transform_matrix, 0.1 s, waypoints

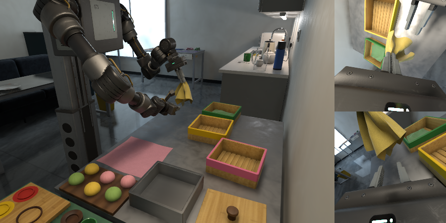R 459 80 130, 26 91 -32, 91 -34 -24, 36. L 487 154 261, 43 -8 -90, -88 17 -44, 2. Base. Camera 711 -993 548, -25 89 -38, 96 26 -1
right matrix: 0.332 0.908 0.257 0.459 0.230 -0.342 0.911 0.080 0.915 -0.244 -0.323 0.130; gripper: 0.036
left matrix: -0.186 -0.884 0.430 0.487 -0.983 0.168 -0.080 0.154 -0.002 -0.437 -0.899 0.261; gripper: 0.002
base: 0.000 0.000 0.000

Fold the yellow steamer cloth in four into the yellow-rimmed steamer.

right matrix: 0.382 0.874 0.300 0.455 0.126 -0.371 0.920 0.090 0.916 -0.314 -0.252 0.131
left matrix: -0.190 -0.884 0.427 0.487 -0.982 0.174 -0.076 0.154 -0.008 -0.434 -0.901 0.260; gripper: 0.001
base: 0.000 0.000 0.001
